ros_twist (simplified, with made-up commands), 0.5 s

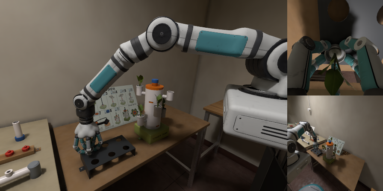R 680 234 803, 0 0 -100, -31 95 0, 40, tips 0 -28 146, 27 -9 146, 16 22 146, -16 23 146, -27 -9 146. Base. Camera 199 564 1254, 47 -83 -30, -86 -51 5

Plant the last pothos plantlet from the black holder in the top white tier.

twist: {linear: {x: 0.002, y: 0.000, z: 0.031}, angular: {x: 0.00, y: 0.00, z: 0.00}}
gripper: {position: 0.024}
thumb: {thumb_x: 0.000, thumb_y: 0.007, thumb_z: -0.005}
index: {index_x: -0.009, index_y: 0.002, index_z: -0.007}
middle: {middle_x: -0.007, middle_y: -0.008, middle_z: -0.005}
ring: {ring_x: 0.006, ring_y: -0.006, ring_z: -0.005}
little: {little_x: 0.011, little_y: 0.003, little_z: -0.005}
cmd_vel: {linear: {x: 0.000, y: 0.000}, angular: {z: 0.000}}
